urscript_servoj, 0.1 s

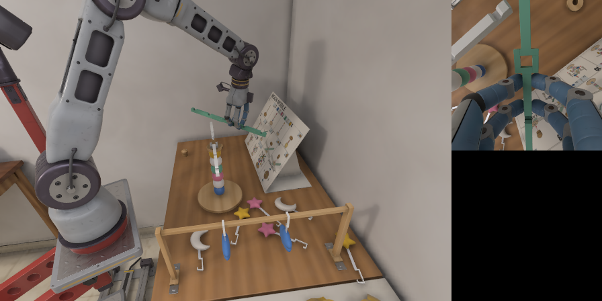R joints -9 26 97 11 59 -29, 825 125 1005, -7 16 -99, 85 53 2, 5, tips 18 -9 146, 18 11 146, -18 11 146, -18 -9 146. Torso joints 387. Base. Camera 457 -575 1382, 35 77 -53, 89 -45 -8
servoj([-0.1544, 0.4602, 1.7006, 0.1927, 1.0364, -0.5138])
rq_move(245)
set_thumb([0.018, -0.009, 0.146])
set_index([0.018, 0.011, 0.146])
set_middle([-0.018, 0.011, 0.146])
set_ring([-0.018, -0.009, 0.146])
set_torso([0.387])
set_base([0.000, 0.000, 0.0000])

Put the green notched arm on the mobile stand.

servoj([-0.1126, 0.3406, 1.7869, 0.1323, 1.0793, -0.7905])
rq_move(254)
set_thumb([0.018, 0.002, 0.141])
set_index([0.018, -0.005, 0.139])
set_middle([-0.018, -0.003, 0.139])
set_ring([-0.018, 0.006, 0.139])
